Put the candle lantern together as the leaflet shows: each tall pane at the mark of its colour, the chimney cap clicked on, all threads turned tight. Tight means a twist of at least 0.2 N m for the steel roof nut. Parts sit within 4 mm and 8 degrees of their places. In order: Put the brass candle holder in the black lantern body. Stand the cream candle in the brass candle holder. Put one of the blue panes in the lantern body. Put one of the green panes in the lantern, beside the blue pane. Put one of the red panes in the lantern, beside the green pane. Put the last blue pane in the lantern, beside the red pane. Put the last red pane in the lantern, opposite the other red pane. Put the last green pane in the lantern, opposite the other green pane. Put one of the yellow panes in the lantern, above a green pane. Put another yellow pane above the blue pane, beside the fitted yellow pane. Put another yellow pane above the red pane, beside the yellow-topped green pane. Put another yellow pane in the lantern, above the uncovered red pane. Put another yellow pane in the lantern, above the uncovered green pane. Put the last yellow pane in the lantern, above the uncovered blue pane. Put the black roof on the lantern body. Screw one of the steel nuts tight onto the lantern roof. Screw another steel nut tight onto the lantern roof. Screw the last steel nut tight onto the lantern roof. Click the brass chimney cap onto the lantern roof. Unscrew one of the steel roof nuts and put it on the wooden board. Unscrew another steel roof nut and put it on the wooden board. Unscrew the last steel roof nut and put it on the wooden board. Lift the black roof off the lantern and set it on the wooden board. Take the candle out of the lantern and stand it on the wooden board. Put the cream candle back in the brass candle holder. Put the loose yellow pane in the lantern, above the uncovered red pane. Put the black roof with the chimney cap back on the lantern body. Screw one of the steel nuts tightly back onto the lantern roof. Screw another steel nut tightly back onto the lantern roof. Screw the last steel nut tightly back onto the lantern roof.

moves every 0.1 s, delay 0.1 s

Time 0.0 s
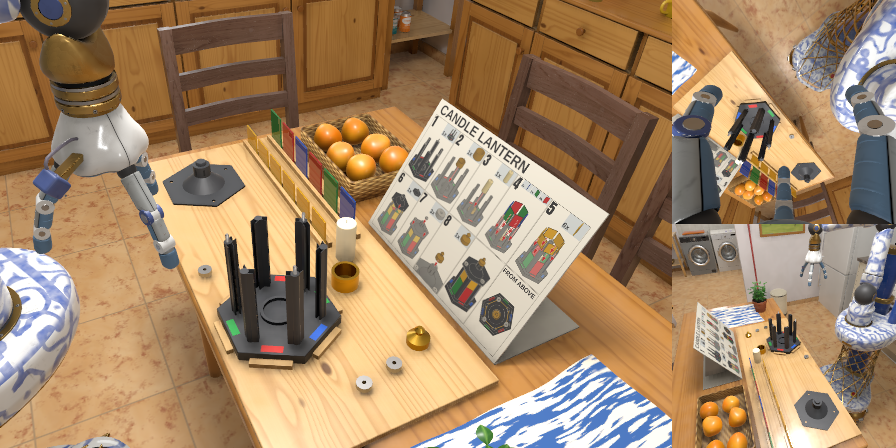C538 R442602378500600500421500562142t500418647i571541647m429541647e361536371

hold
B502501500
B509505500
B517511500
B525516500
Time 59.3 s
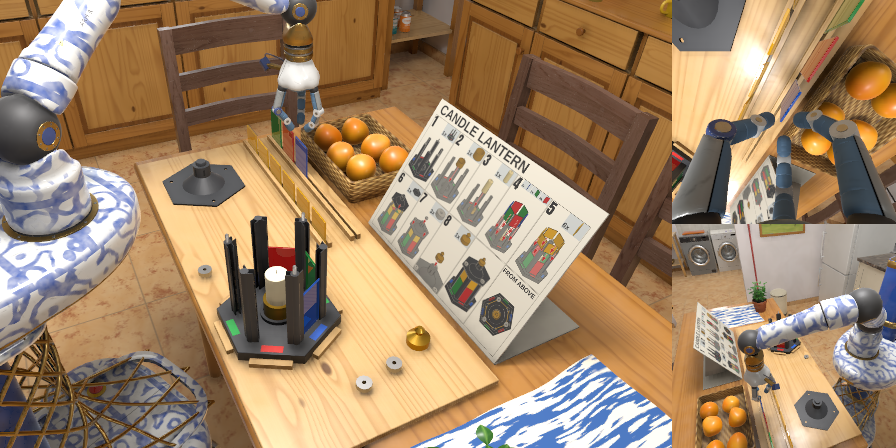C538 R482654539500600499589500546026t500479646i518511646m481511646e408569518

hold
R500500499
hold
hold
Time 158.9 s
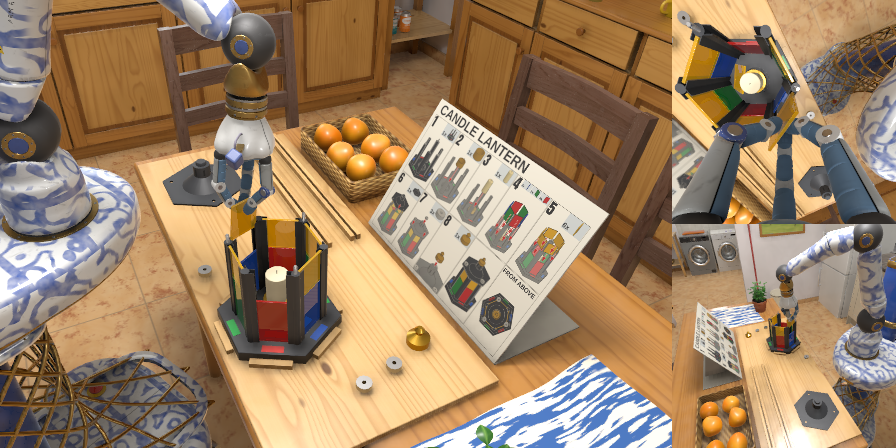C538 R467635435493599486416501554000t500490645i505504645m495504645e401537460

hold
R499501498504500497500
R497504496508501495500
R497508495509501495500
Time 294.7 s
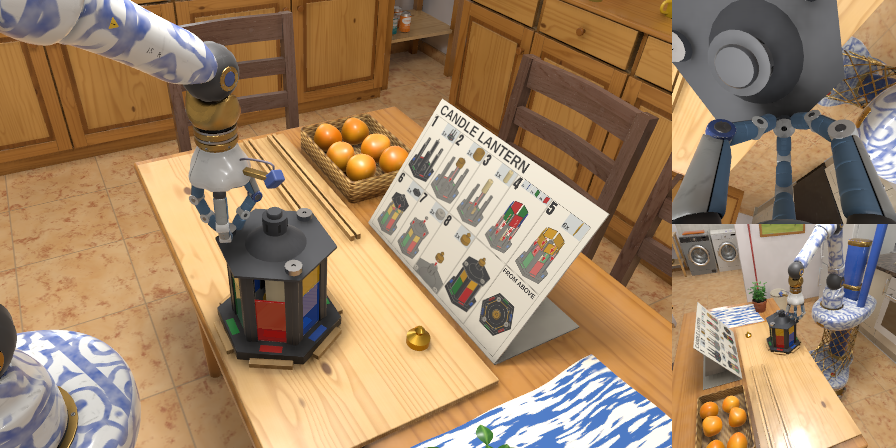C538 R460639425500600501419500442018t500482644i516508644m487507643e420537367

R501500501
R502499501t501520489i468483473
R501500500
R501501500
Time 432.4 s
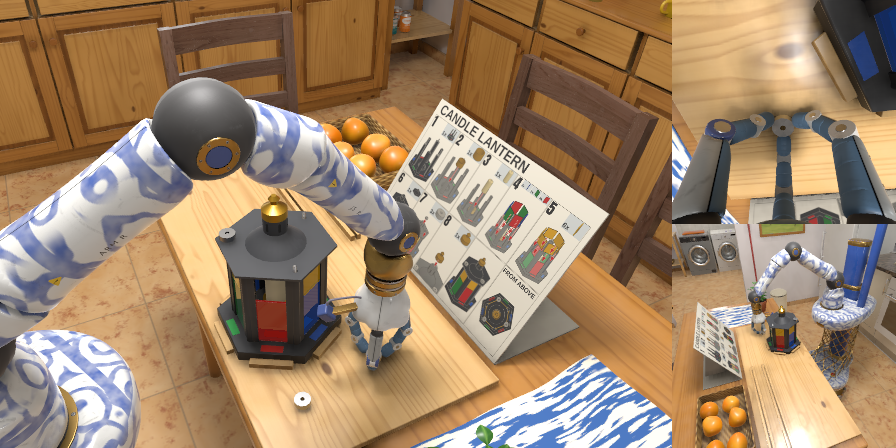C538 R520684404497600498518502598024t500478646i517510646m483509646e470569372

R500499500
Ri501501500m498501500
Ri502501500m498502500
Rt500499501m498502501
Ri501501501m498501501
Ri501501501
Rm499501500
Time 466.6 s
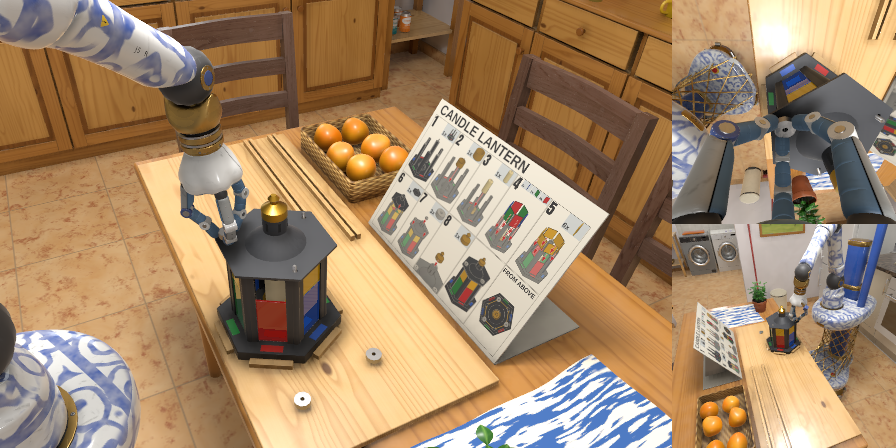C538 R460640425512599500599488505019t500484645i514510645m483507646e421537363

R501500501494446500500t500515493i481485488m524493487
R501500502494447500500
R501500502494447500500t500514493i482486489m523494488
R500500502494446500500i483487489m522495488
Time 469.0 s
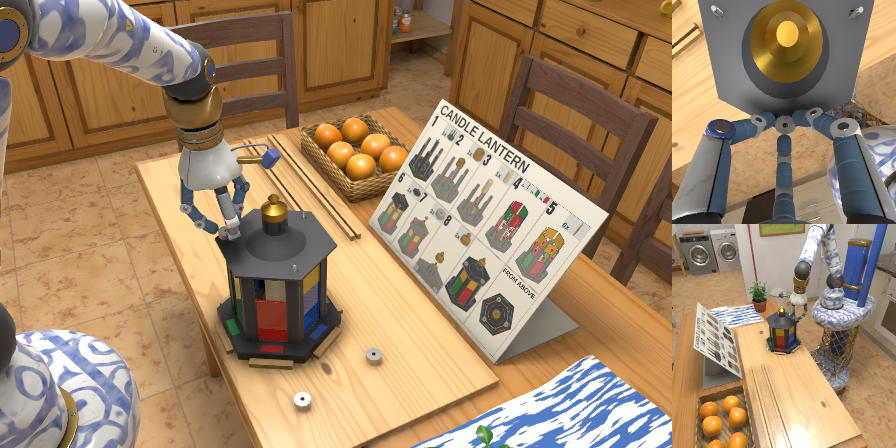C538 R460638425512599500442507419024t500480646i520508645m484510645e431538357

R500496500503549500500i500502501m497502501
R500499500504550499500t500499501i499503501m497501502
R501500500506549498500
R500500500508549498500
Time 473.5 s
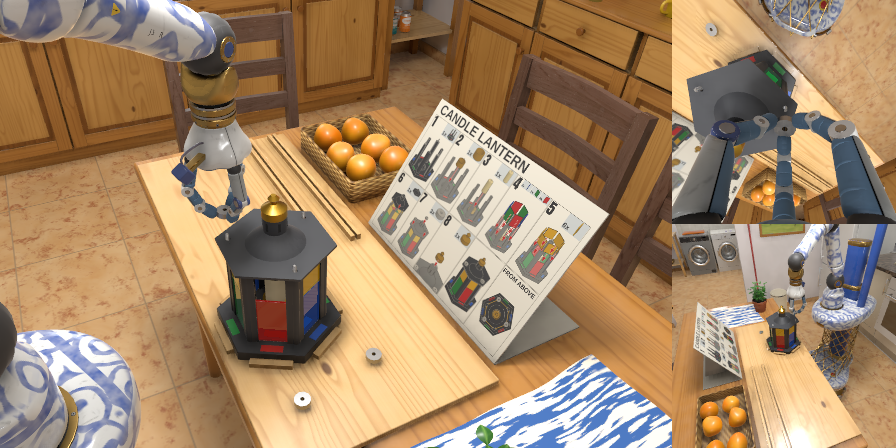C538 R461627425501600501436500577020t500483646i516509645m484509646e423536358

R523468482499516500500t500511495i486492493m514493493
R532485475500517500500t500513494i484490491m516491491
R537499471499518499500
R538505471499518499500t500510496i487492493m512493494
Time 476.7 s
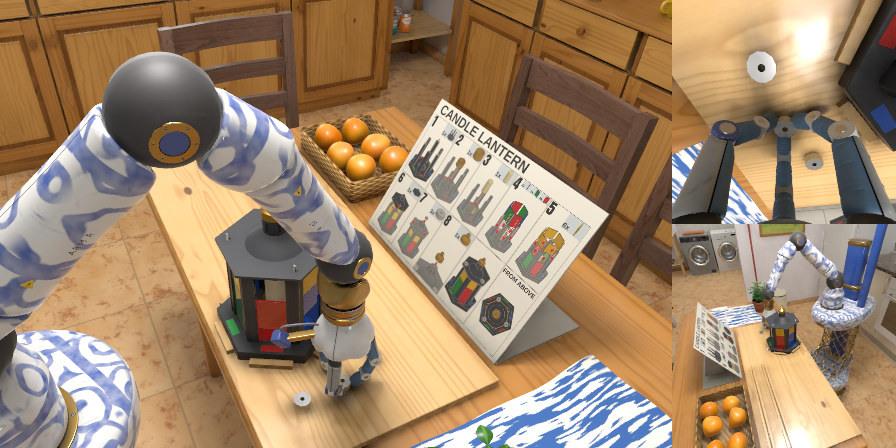C538 R507685390504600498531501595019t500483646i516509645m485509646e464559361

hold
hold
hold
hold
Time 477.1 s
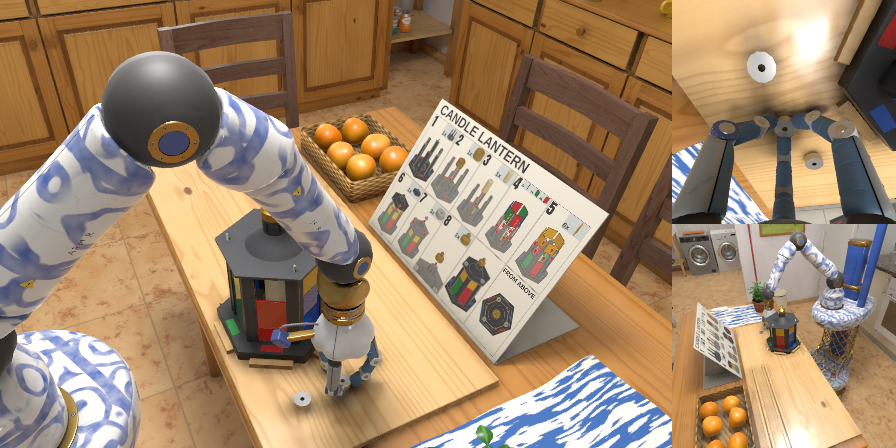C538 R507685390504600498531501595019t500483646i516509645m485509646e464559361

Rt501508497i488493494m510495496
hold
hold
hold
Ri489493494m510496495
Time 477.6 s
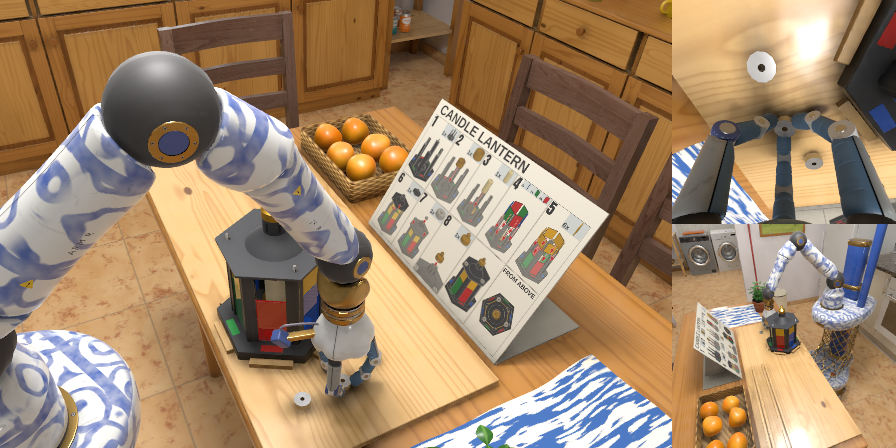C538 R507685390504600498531501595020t500483646i516509645m485509646e464559361

Rt501507497i489494495m510496496
Rt501507497i490494495m509496496
hold
Rt501506497
Rt501506497m508497496
Rt500505498i492496496m506497497
Rt500502499i497499499m502499499
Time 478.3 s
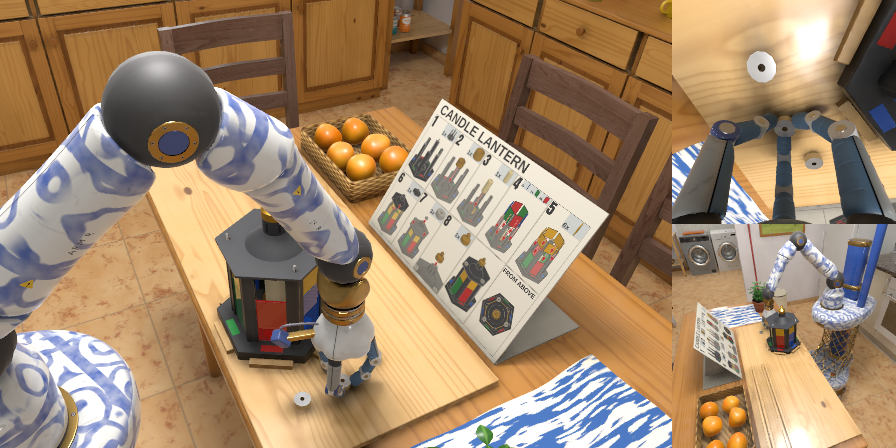C538 R507685390504600498531501595020t500483646i516509645m485509646e464559361

R500499500t500499500i501500500m499500500
Ri501500500m499501500
Rt500498500i502501500m499501500
R500500500t500498500i502501500m498501500
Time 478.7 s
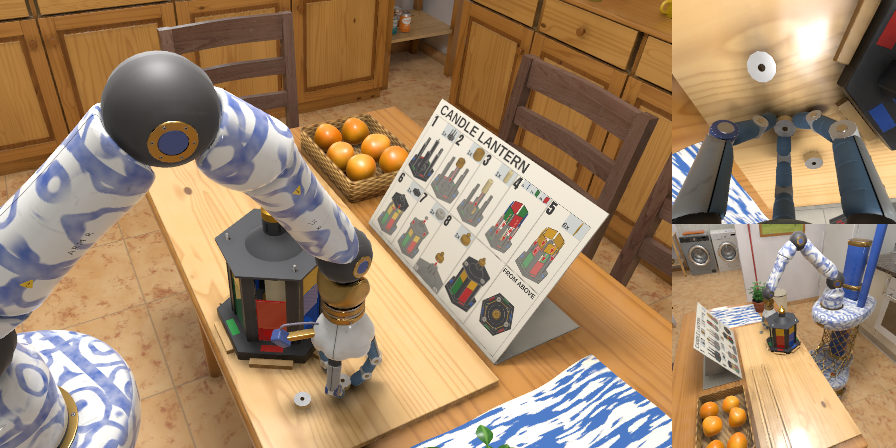C538 R507684390504600498531501595023t500481646i518510646m483510646e464559361

Rt500497500m498501500
Rt500497500m498501500
hold
Rm499501500
Rt500499500
hold
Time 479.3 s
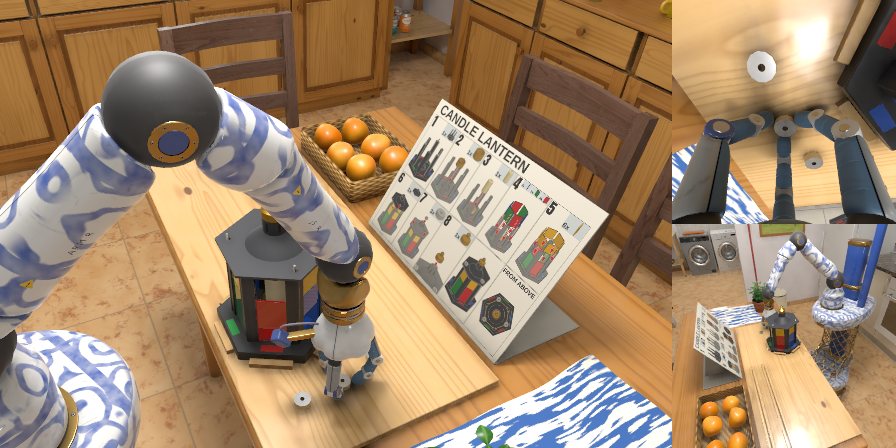C538 R507684390504600498531501595030t500477646i519511646m480512646e464559361

Rm499500500
hold
R500499500
R500493500
R500485500t500496500i504502500m497502500
R500472500t500491500i509505500m492505500
R501460500t500488500i511506500m490506500
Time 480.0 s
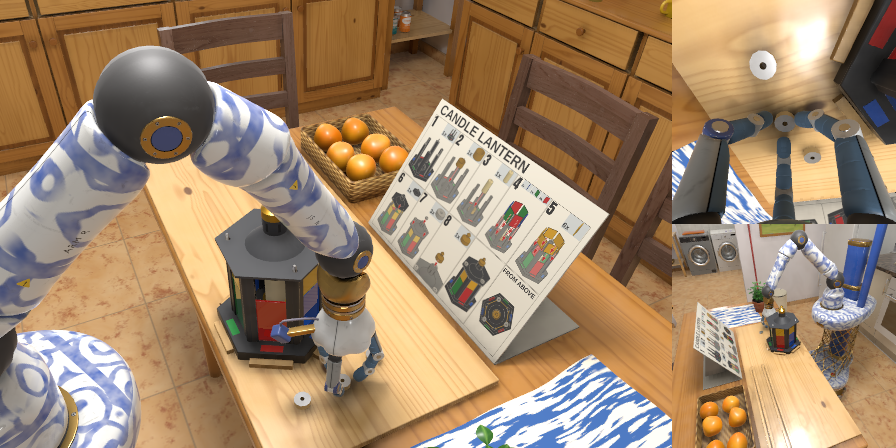C538 R507681390504600498531501595031t500476646i520512646m479512646e462557360

R501452500
R501448500
R500446501
R498446502m499501500
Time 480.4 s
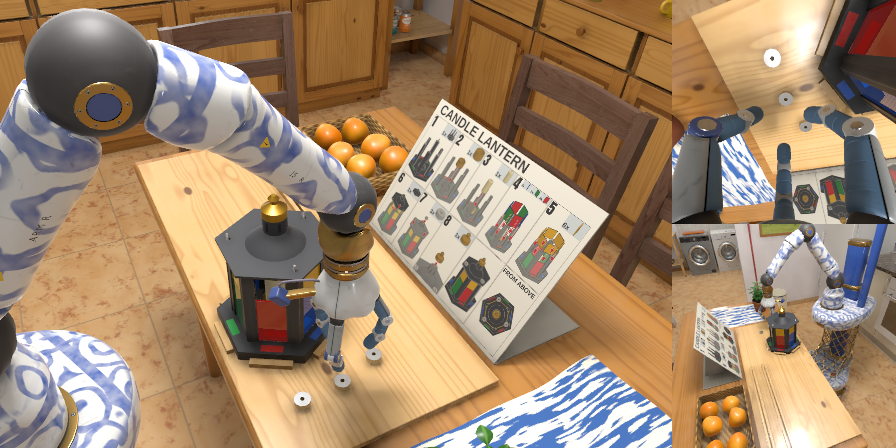C538 R508661390504600498531500595054t500464646i530517646m470517646e452548356

R494448508
R490450515500500502500
R485454522
R481458527
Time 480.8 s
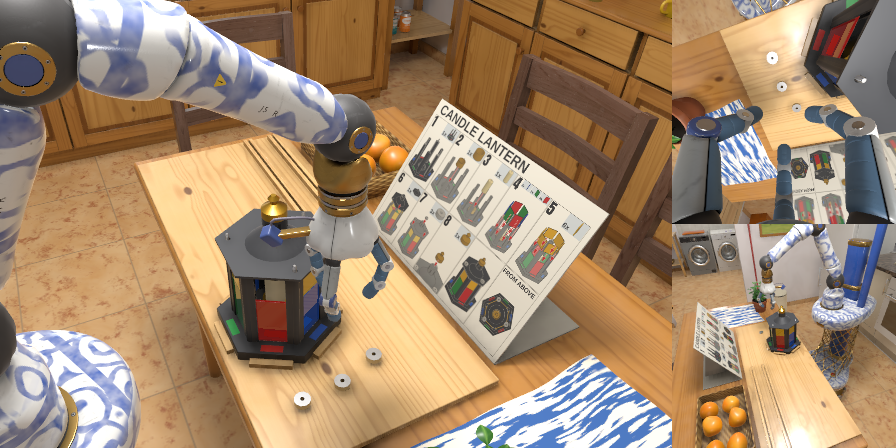C538 R505638393504600498531500595056t500464646i531517646m469518646e440542354

R478461530501500502500
R475465532
R473473535
R470481539500500502500
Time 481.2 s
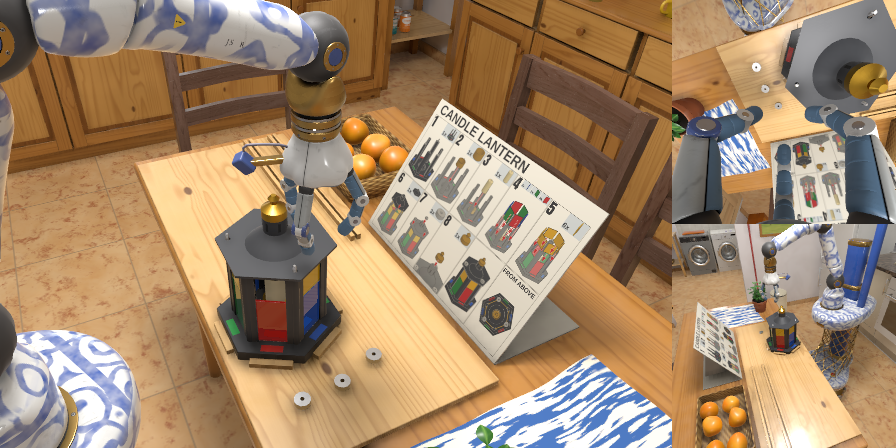C538 R494620406502600499531500595056t500464646i531518646m469518646e432539356

R471494538
R475504533
R483511522
R492512510
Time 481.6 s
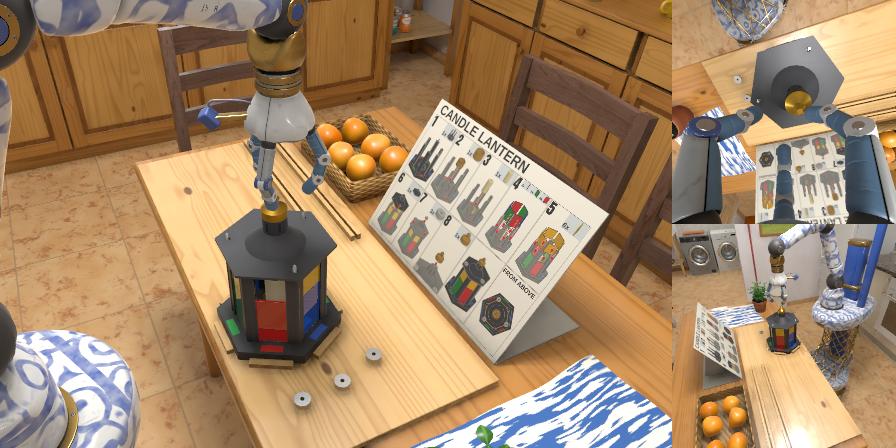C538 R481616421501600499531501595056t500464646i531518646m469518646e430539361

R497508503
hold
hold
hold
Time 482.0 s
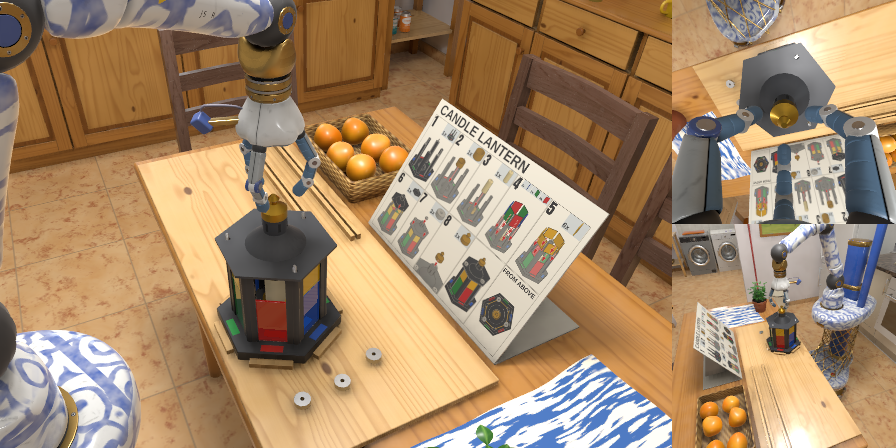C538 R479620424500600499531500595056t500464646i531518646m469518646e431539362

hold
R500505500501500500500
R499512500t500502500i498499500m502499500
R499521499t500508500i494497500m507496500
R499527499t500511500i491495500m510494500
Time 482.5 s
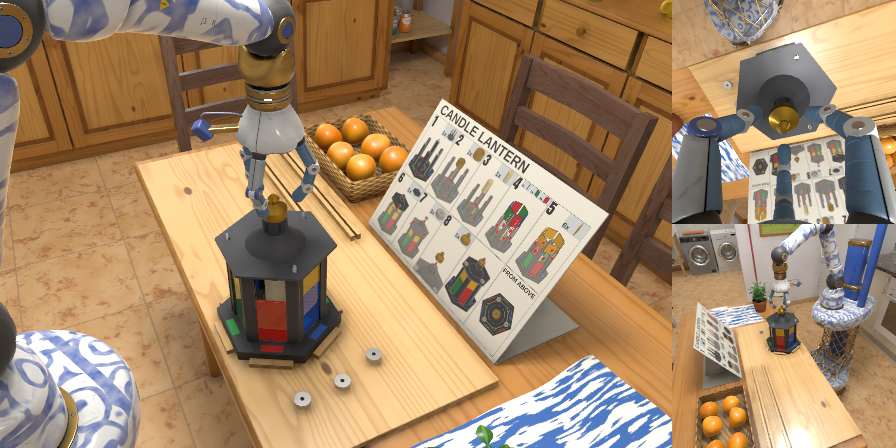C538 R479624424500600500531500595054t500465646i530517646m470518646e431539362

R500522500501500500500t500511500i491495500m510494500
R500514500t500503499i496498499m504498499
R499507499t500509495i487493494m513492493
Rt500517491i478487487m523486486
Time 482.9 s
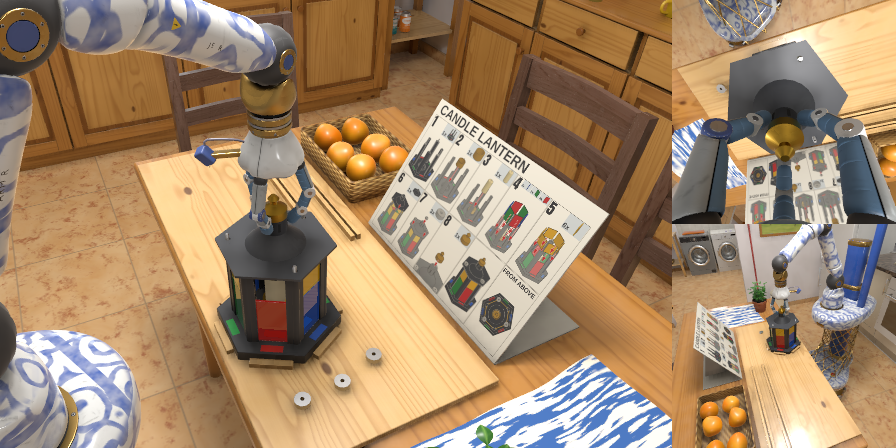C538 R479632424500600501531499595036t500475646i522513646m477514646e434540363

Rt500519491i476486486m525485485
R500500500i477487487m524486486
Rt500520491i474486485m527485484
Rt500516493i479489489m522487488
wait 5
R500499500
R500496500
R500494500
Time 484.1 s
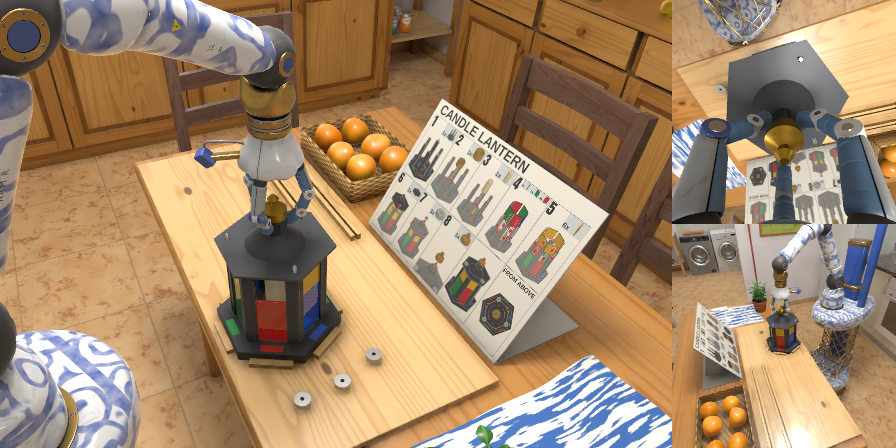C538 R479633424500600501531499595032t500477645i521512645m479512645e434540363

R500493500t500519491i476487486m525486485
R500493500t500521489i473485483m528484482
R500493500t500524487i470483480m531482479
R500493500
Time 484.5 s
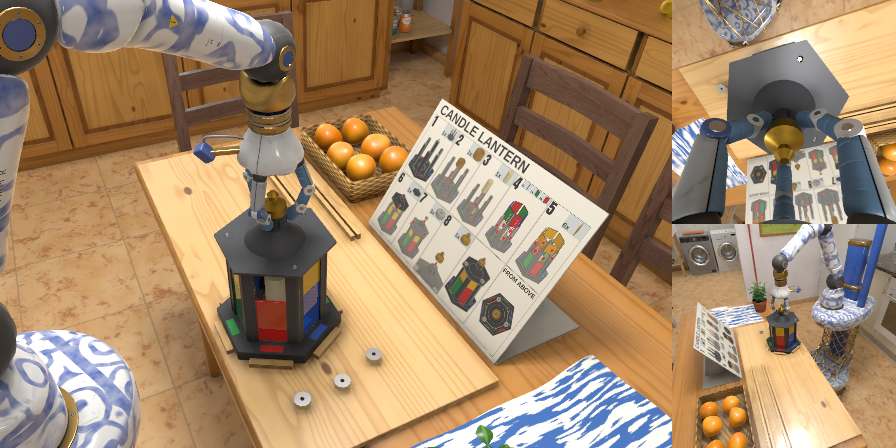C538 R479631424500600501531499595032t500477645i521512644m479512645e433540363

R500493500
R500492500
R500491500
R500492500
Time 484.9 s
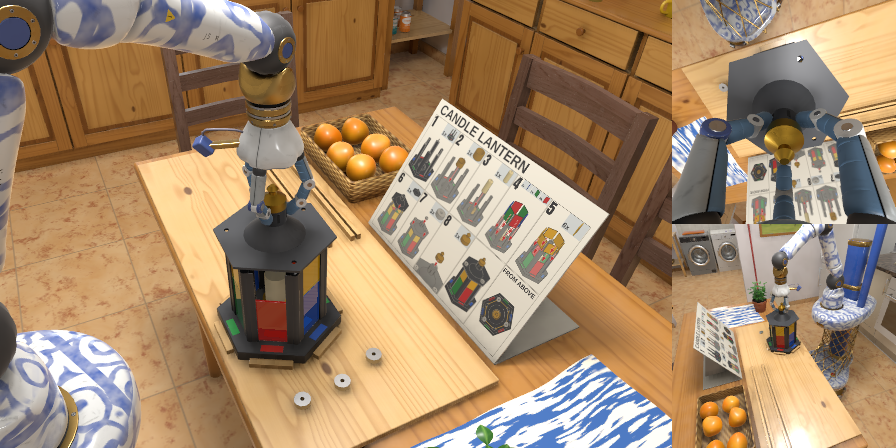C538 R479628424500600501531499595031t500477644i520512644m479512645e432540362

R500493499
R500494499
R500494500
R500495500
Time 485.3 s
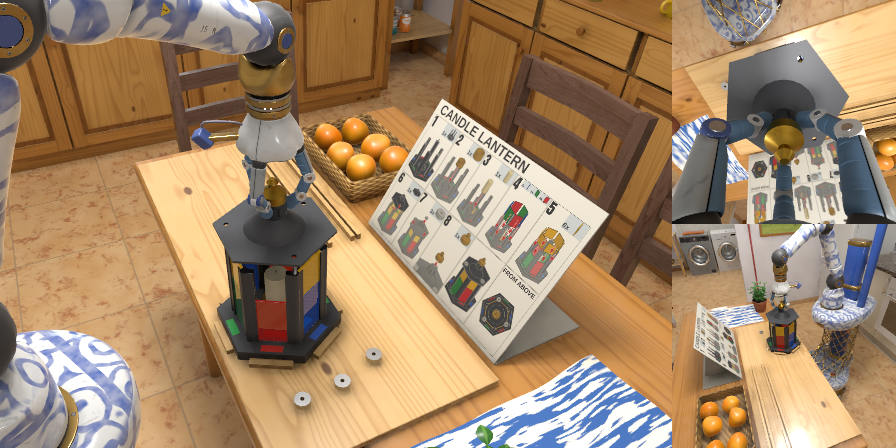C538 R479625424500600501531499595031t500477644i520512644m479512645e431539362

R500497500
hold
hold
B501502500
B504508500
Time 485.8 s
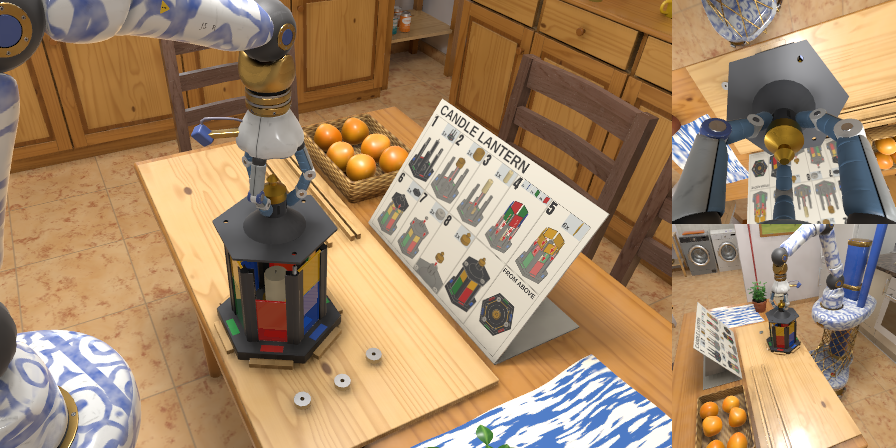C538 R479624424500600501531499595031t500477644i520512644m479512645e431539362

B509517500
B514527500
B518537500
B522545500
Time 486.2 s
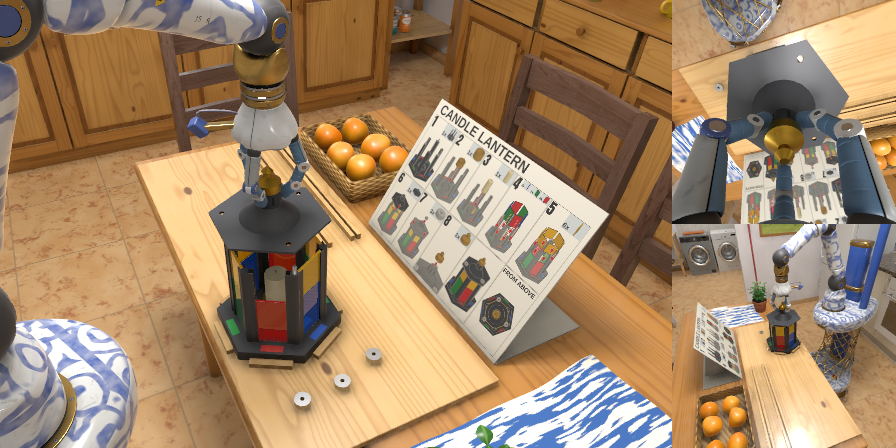C538 R476624431500600501531499595031t500477644i520512644m479512645e428539369

B525550500
B527554500
B528557500
B529558500
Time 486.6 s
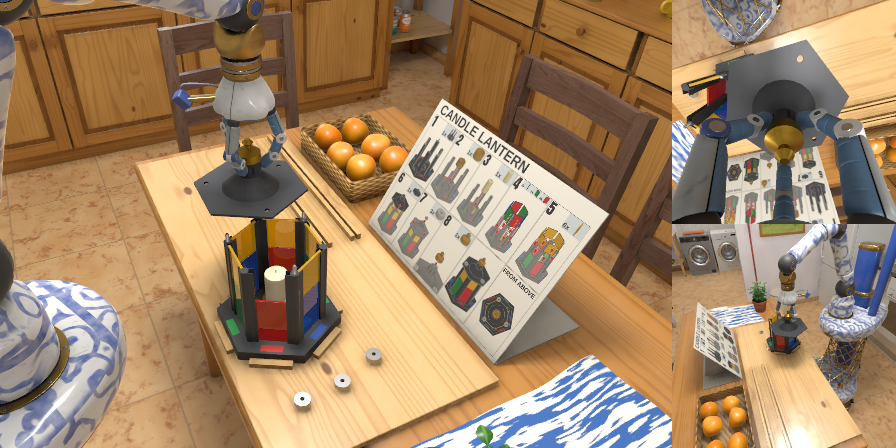C538 R465624453500600501531499595031t500477644i520512644m479512645e418539391

B528555500
B526551500
B523546500
B519539500
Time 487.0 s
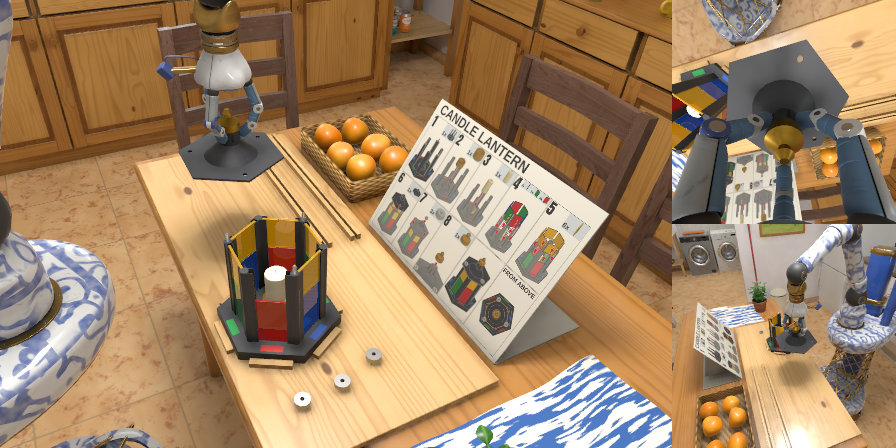C538 R454624478500600501531499595031t500477644i520512644m479512645e406539416

B514529500
B510519500
B505509500
hold
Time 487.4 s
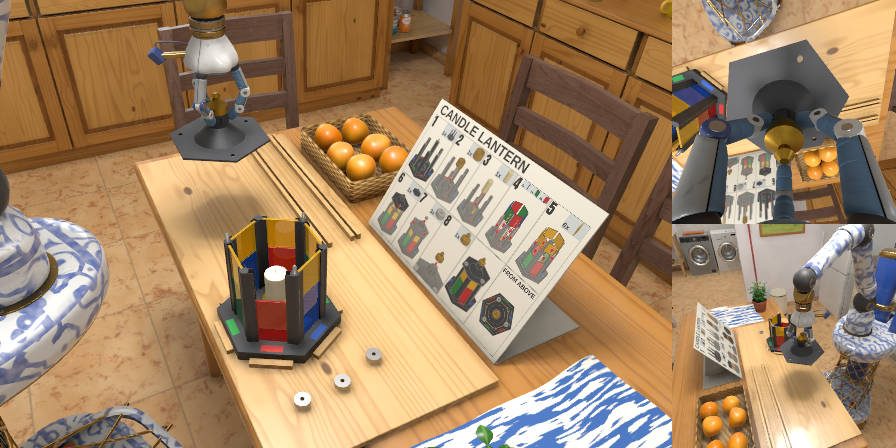C538 R447624492500600501531499595031t500477644i520512644m479512645e400539429

hold
hold
hold
hold
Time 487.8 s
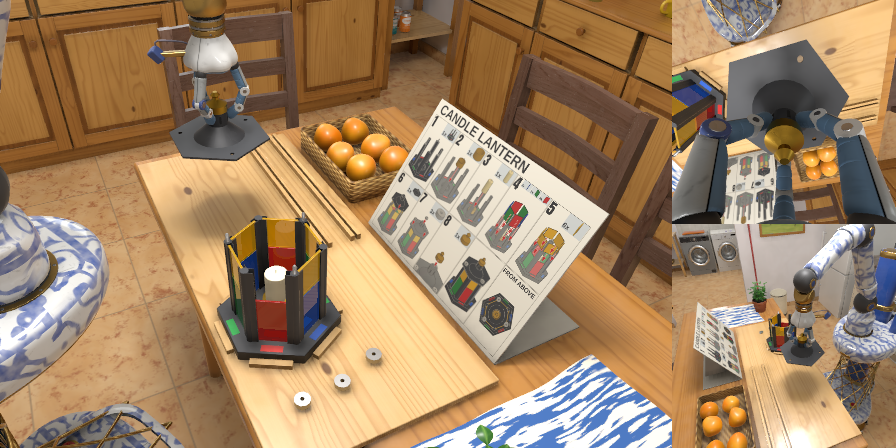C538 R447624492500600501531499595031t500477644i520512644m479512645e399539430

R500505499
R500513500
R500525500
R499536499
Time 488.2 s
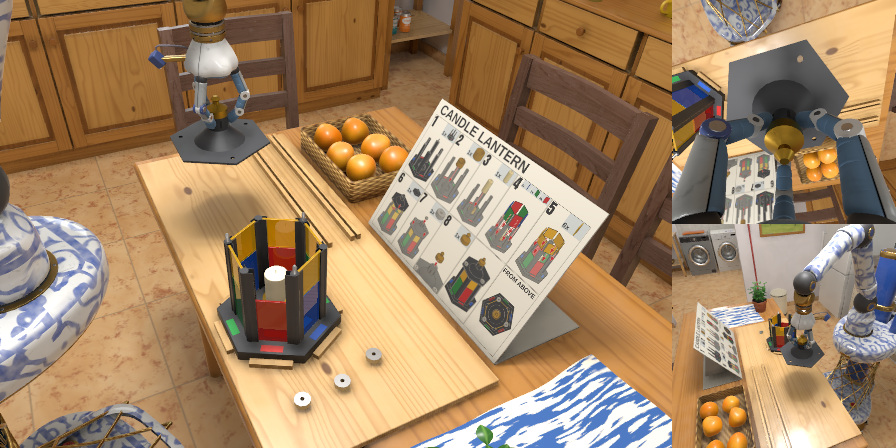C538 R447627492500600501531499595031t500477644i520512644m479512645e400540430

R499545499
R499549500
R499551499
R499550499
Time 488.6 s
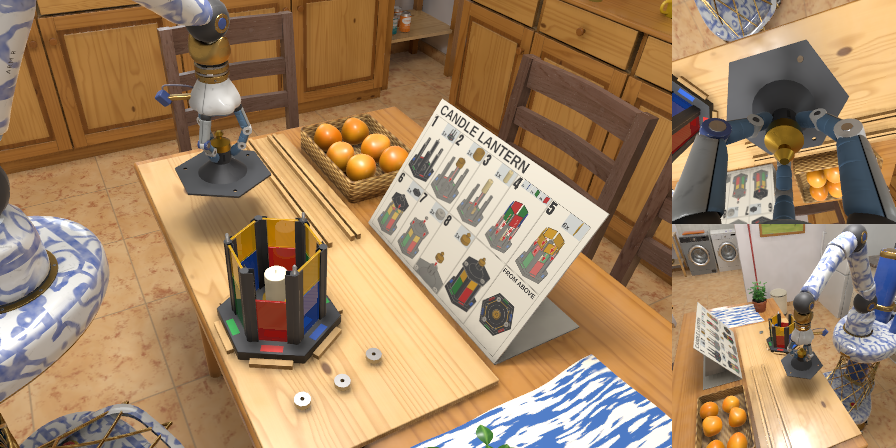C538 R447647492500600501531499595031t500477644i520512644m479512645e408543434

R499546499
R499540500
R500528500
R500516500
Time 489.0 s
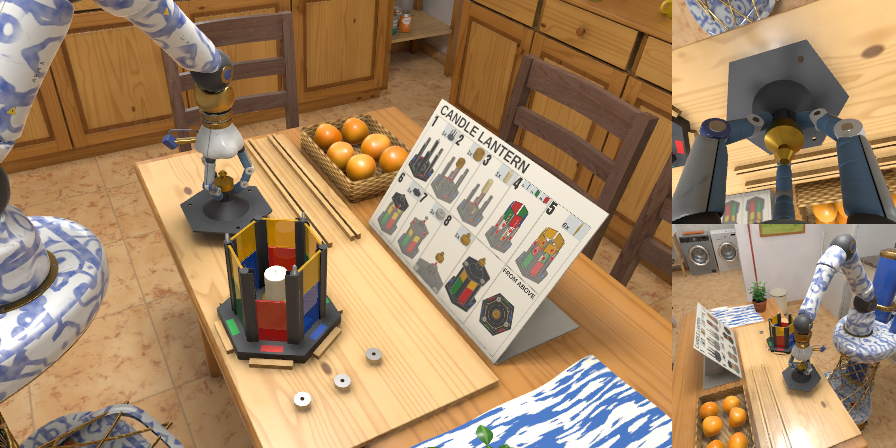C538 R447669492500600501531499595031t500477644i520512644m479512645e417550441

R500507499
hold
hold
hold
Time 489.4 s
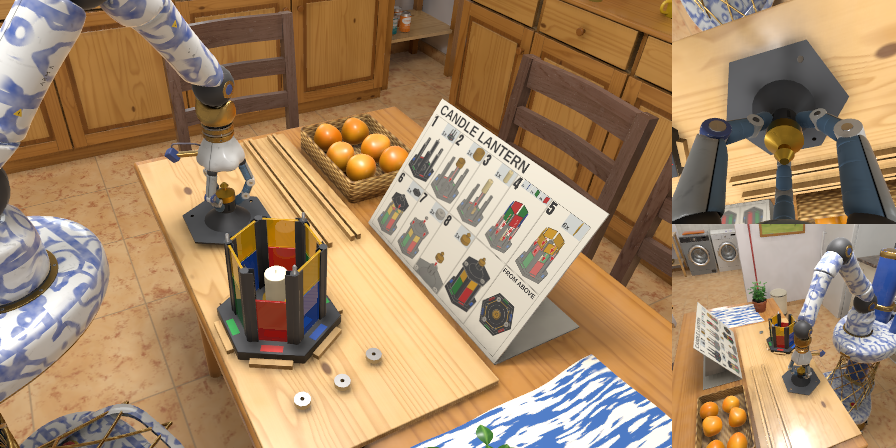C538 R448673492500600501531499595031t500477644i520512644m479512645e419552443

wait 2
R499501500
R499503500
R500504500
R500504500
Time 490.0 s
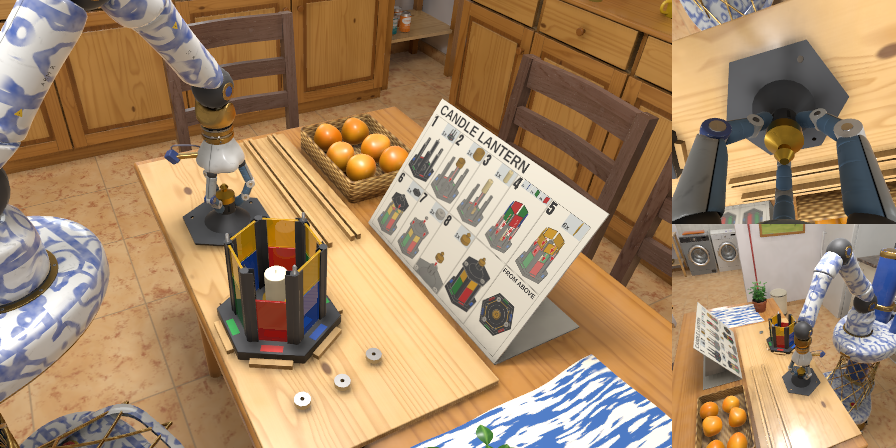C538 R447675492500600501531499595031t500477644i520512644m479512645e419553444

R500504500
R500504500
R500498500
R500498500
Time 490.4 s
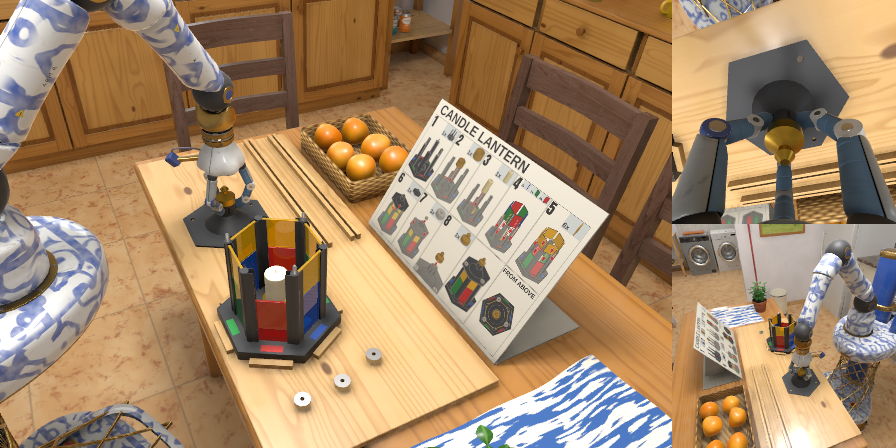C538 R447676492500600501531499595031t500477644i520512644m479512645e420554444

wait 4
R500500500t500514494i480489490m520489490
R500499500t500503499i496498499m504498499
Rt500499500i501500500m499500500
Rt500499500i501501500m499501500
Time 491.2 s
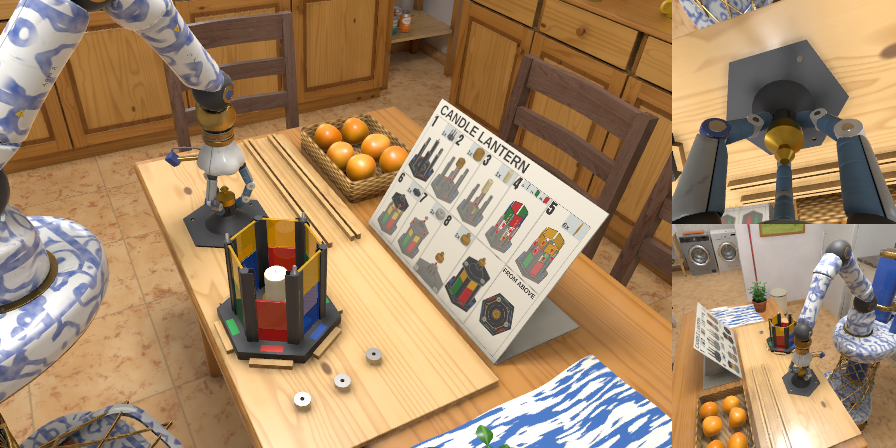C538 R447676492500600501531499595032t500476645i521512645m479513645e419553444

Rt500499500i501501500m499501500
Rt500498500i501501500m499501500
Rt500494500i505503500m495502500
Rt500493501i506503501m495503501
Ri505503501m495502501
Rt500497501
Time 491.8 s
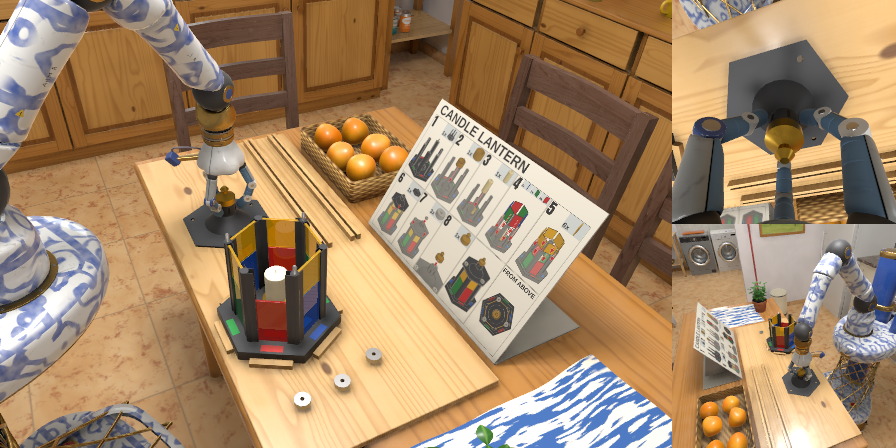C538 R447676492500600501531499595045t500470645i526515645m474515646e419553444

Rt500498501i502501501
Rm499501500
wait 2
R499497500
R500491500
R500482500
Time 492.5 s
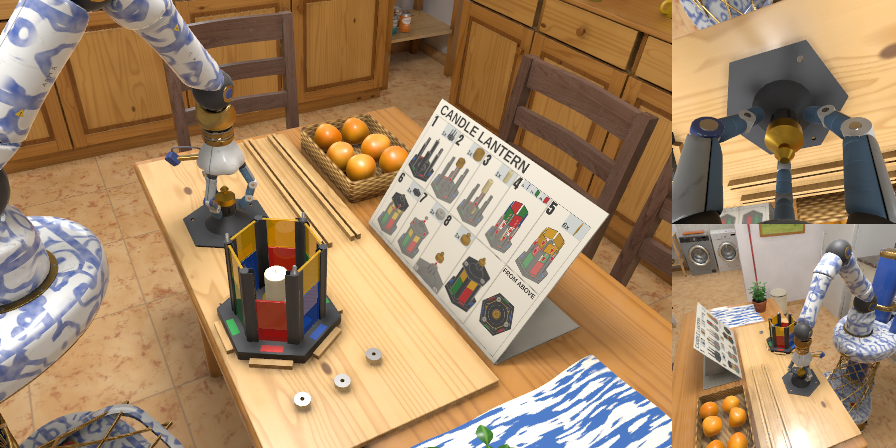C538 R447675492500600501531499595052t500466647i529517647m471517647e419553444

R501469499
R503459494500502500500t500501500i499499500m501499500
R507456484501508500500t500506499i492495498m508495498
R512459475502515501500t500501500i499499500m501499500
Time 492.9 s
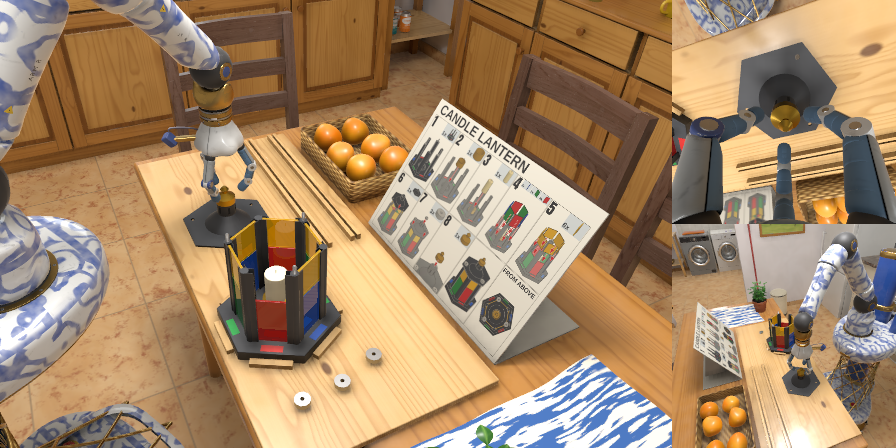C538 R448662491501600501532498595052t500466647i529517647m471517647e413547439

R516466465503525501500t500507498i491495497m508495497
R518473459503532501500t500499501i502502501m498501501
R518476458503535502500
R518477459504536503500t500497501
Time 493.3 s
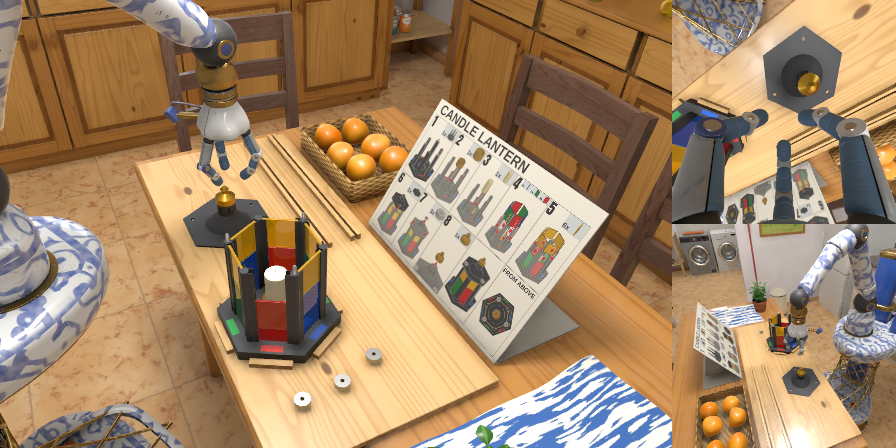C538 R454647477501600506563495577039t500472646i523513645m476513645e403540428

R518477458504537503500
R518477457504536503500i501500500
R519479457504536504500
R519481457504536505500
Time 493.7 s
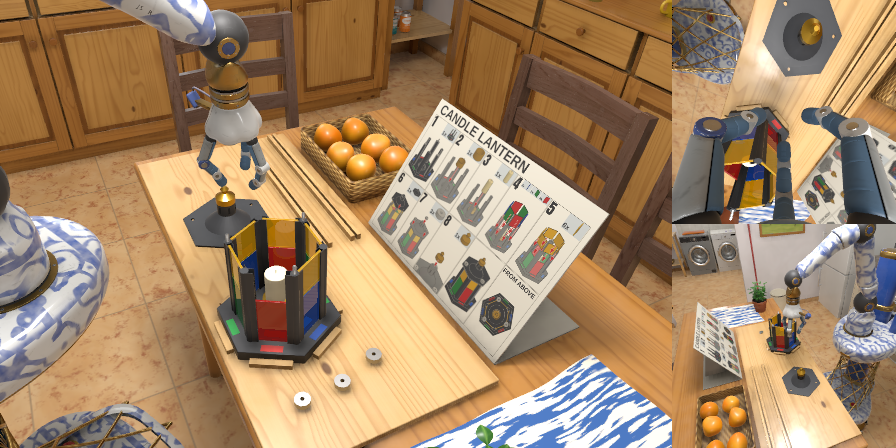C538 R463636458502599512595494532046t500469647i527516647m473515647e396537421

R519483456503536506500
R519485455503535506500
R520487454504533506500
R519496457504529505500
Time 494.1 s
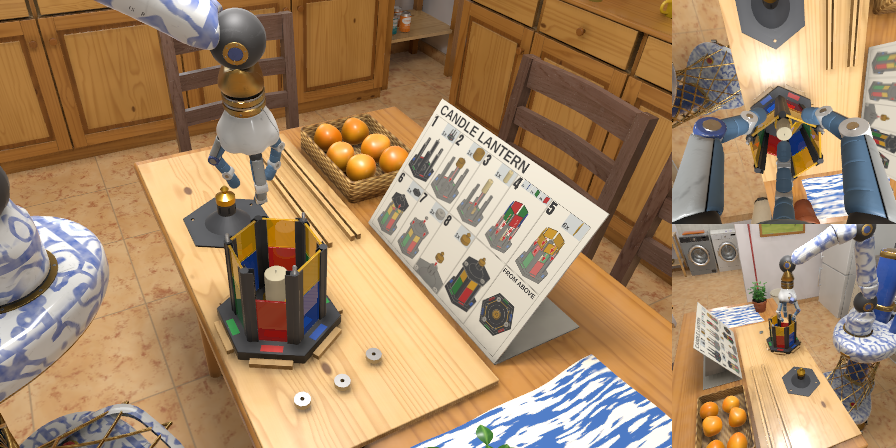C538 R472628439501598518597503477047t500469647i527516647m473515647e396537417

R514517466502520504500
R509535478501511502500
R504542490500505500500
R500539497
